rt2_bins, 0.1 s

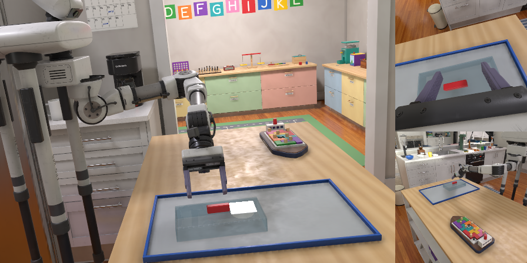R 626 -421 111, 3 -77 -64, -100 -4 -1, 80. Base. Camera 639 -1359 525, -2 97 -26, 100 0 -9

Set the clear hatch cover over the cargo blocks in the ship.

0 134 134 128 128 128 129 69 128 128 128
